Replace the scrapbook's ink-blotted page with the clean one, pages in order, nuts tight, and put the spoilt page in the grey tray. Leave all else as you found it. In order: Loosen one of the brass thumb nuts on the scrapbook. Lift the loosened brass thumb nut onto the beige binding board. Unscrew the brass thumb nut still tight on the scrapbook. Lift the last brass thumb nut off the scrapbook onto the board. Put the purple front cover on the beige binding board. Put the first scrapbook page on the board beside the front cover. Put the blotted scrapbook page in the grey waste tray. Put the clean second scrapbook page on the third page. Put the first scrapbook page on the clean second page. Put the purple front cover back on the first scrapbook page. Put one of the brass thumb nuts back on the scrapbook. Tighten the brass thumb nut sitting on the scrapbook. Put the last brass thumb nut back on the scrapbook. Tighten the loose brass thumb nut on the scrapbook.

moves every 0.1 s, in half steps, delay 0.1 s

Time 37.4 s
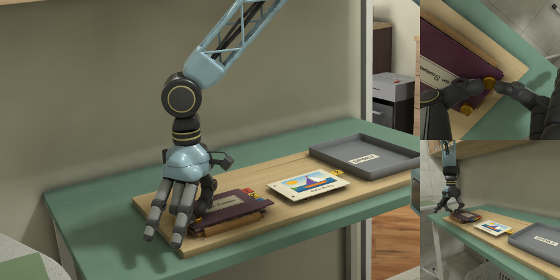C518 R478630514499600500455500411016t500478658i530617664m500517660r470626656e568487511

R502502501498398499500
R502502501497398501500
R502502501500398500500
R502502501500398500500
R502500501500398500500
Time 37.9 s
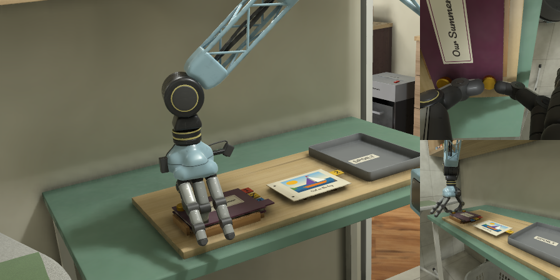C518 R479630515500600500543500410016t500478658i530617664m500517660r470626656e572493522

R500500500498400499500
R500502500498402499500
R500502500500402500500
R502500501500414500500
R500500500500448500500
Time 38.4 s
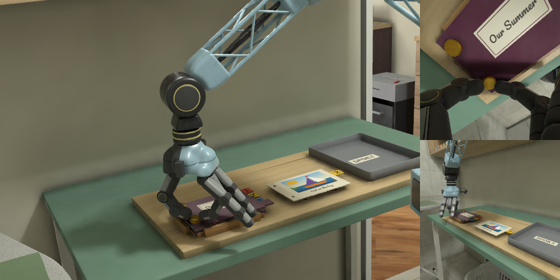C518 R479630515500600500597500475016t500478658i530617664m500517660r470626656e576500533

hold
hold
Rt500508496i500503497m500486492
R500498500500506500500t500504498i500501499m500493497
R500498500500538500500t500499500i500500501m500500501
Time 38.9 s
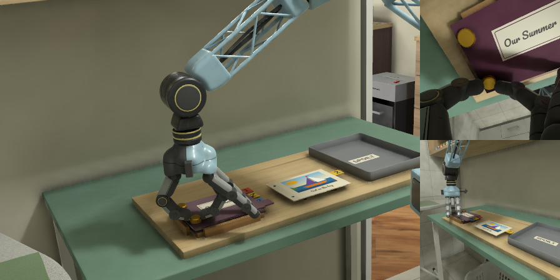C518 R479630515500600500600500498016t500478658i530617663m500517660r470626656e576502536

R501498498500574500500m500501500
R501498498500596500500
R500500500500600500500t500498500m500502500
R501500503500600500500t500498500m500503500
R502500501500600500500t500494500i500502498m500507500
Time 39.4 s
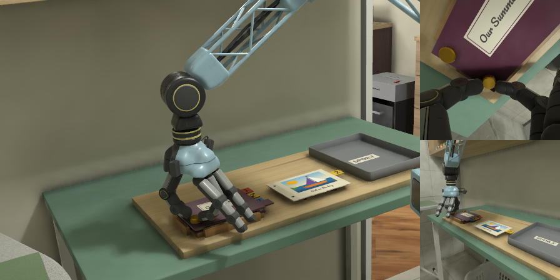C518 R479630515500600500581500442018t500477658i530617664m500518660r470626656e574497529

R503500499501602498500i500505496m500507500r500499501
R503498499501602498500
R500498500500602500500t500499500
R500498500502602501500i500505495
R502500501502602501500
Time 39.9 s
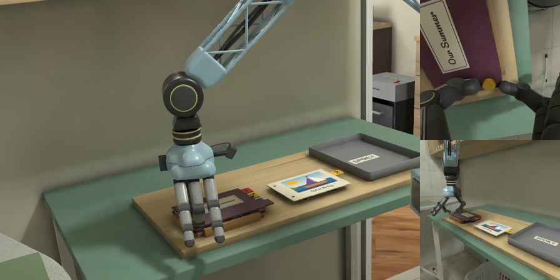C518 R479630515500600500506500400031t500472658i530621661m500526661r470625656e571490518

R501500498500602500500i500504496
R502498501500604500500i500503497
R500498500500606500500i500503497
R501498498501606498500
R500500500501606498500i500503497
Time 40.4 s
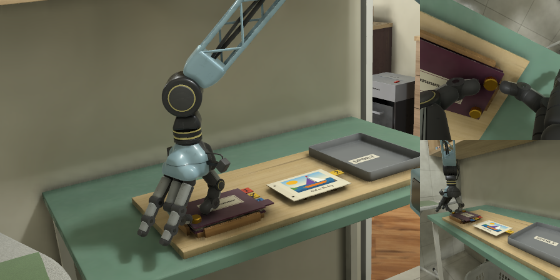C518 R479630515500600500424500435031t500472658i530619662m500526661r470625656e567485506

R502500501502606501500i500506494
R500500500502606501500
R503498499500606500500
R500498500500608500500
R500500500500608500500
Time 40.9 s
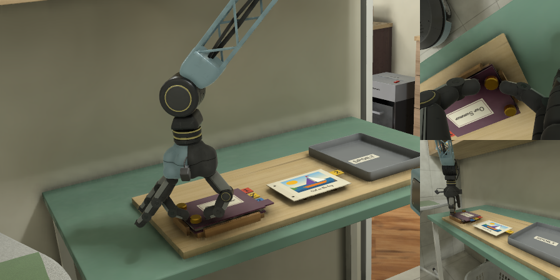C518 R479630515500600500403500523031t500472658i530619662m500526661r470625656e562483494

R501500498503606499500
R502500501501606498500
R500500500500606500500
R502498501502606501500
R503500499503606499500
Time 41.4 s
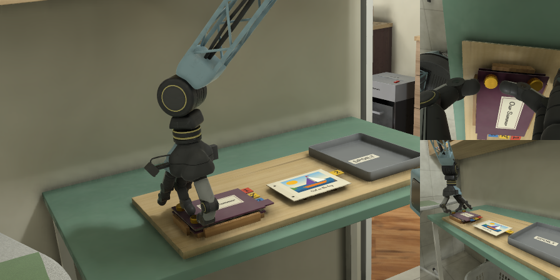C518 R479630515500600499462501592031t500472658i530619662m500526661r470625656e558482483

R501500498503606499500
R500500500500608500500
R500500500500608500500
R500498500502606501500
R500498500503604499500
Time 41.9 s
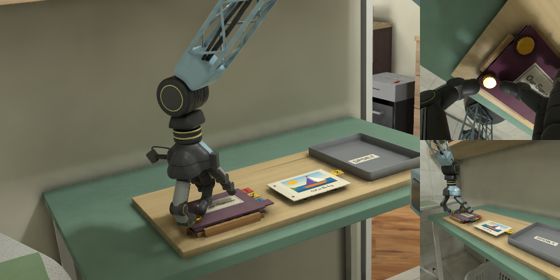C518 R479630514500600499553501585031t500472658i530619662m500526661r470625656e554483471

R500498500503604499500
R500500500500604500500e479518448
R500500500500602500500
R502500501502602501500
R502500501503602499500
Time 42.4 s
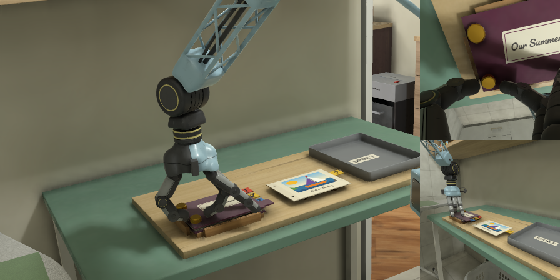C518 R479630514500600499600500510031t500472658i530619662m500526661r470625656e549487458

R503500499501602498500
R498498499500590500500
R500500500500554500500
hold
hold
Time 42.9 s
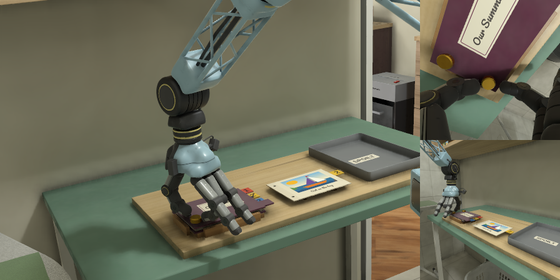C518 R479630514500600500578500437031t500472658i530619662m500526661r470625656e545492449

R500500500t500501500m500499499
R499502497t500504500m500495499
R499502497500500500500t500505500m500495500
R499502497m500495500
R500500500t500503500m500495500
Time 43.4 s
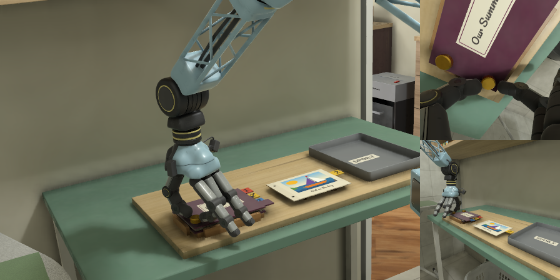C518 R479630514500600500578500437023t500475658i530619662m500522660r470625656e545492449

Rt500499500m500495500
Rt500498500m500495500
Rm500495500
Rt500501500m500499500
Rt500503499i500505496m500497498r500498502
Rt500505498i500501499m500494496r500493506
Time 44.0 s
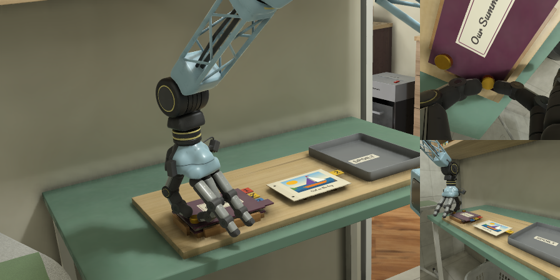C518 R479630514500600500578500437018t500475658i530619662m500516660r470625657e545492449

Rt500507497i500497503m500490495r500493506
Ri500493506r500492506
Rt500508497i500493505m500489494r500492506
Ri500493505r500492506
Rr500492505
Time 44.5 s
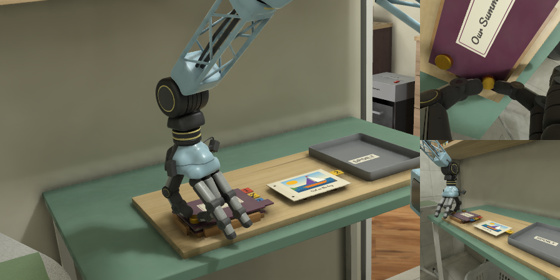C518 R479630514500600500577500437017t500476658i530611669m500516660r470614665e545492449

Rm500488494r500492505
Ri500503498r500507495
Ri500503498r500507496
Rr500507495
Ri500503498r500506495
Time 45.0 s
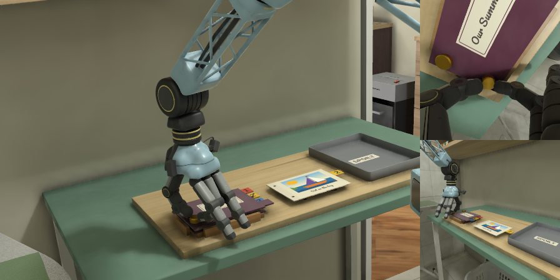C518 R478630514500600500577500437017t500476658i530608671m500516660r470615665e545492449

hold
Rr500506495
Ri500503498r500506495
hold
hold
